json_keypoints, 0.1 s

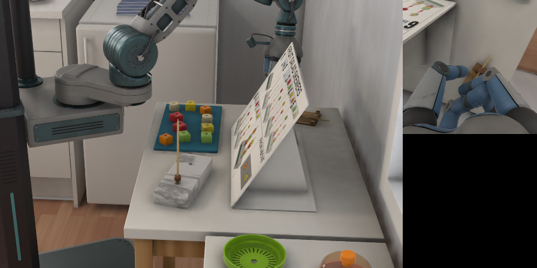R 600 -150 93, -13 -17 -98, 83 51 -20, 16, tips 0 -17 157, -14 0 131, 0 18 158, 23 0 97. Base. Camera -301 -1711 810, 35 83 -43, 92 -38 2
{"arm": {"points": [615.2, -129.6, 209.9, 584.4, -159.2, 96.3, 614.8, -140.5, 89.0], "thumb": [0.0, -17.4, 157.4], "index": [-13.9, 0.0, 131.5], "middle": [0.0, 18.0, 157.8], "ring": [22.7, 0.0, 97.5]}, "base": [0.0, 0.0, 0.000]}

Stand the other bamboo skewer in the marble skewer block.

{"arm": {"points": [653.2, -163.6, 191.9, 631.3, -181.9, 73.9, 657.9, -156.3, 70.8], "index": [-16.8, 0.0, 129.5], "middle": [0.0, 17.5, 157.8], "ring": [23.4, 0.0, 98.3]}, "base": [0.1, 0.0, 0.000]}
